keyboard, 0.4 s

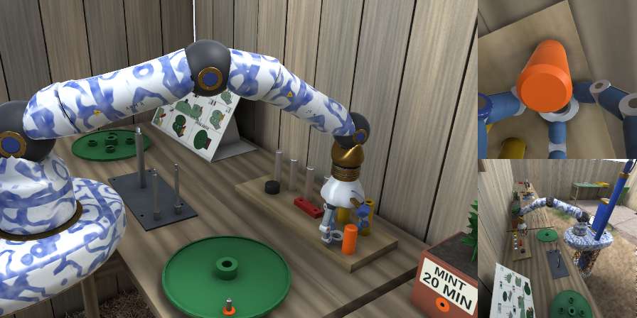R 232 572 836, 0 100 0, -96 0 26, 34, tips 0 -25 146, 22 12 146, -22 12 146. Base. Camera 613, 1 42 91, 100 -2 0

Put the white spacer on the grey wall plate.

> a35 r45 w19 e2 x15
